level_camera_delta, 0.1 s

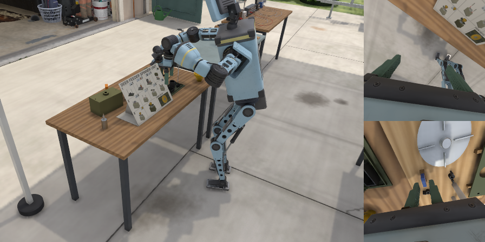R -126 1071 2309, 9 98 18, -91 0 41, 23. L -34 753 1566, 0 100 0, 19 0 98, 110. Base. Camera 1134, 3 55 83, 100 -5 0

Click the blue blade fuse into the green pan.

R500514500500500500500 L500500500 B500500500
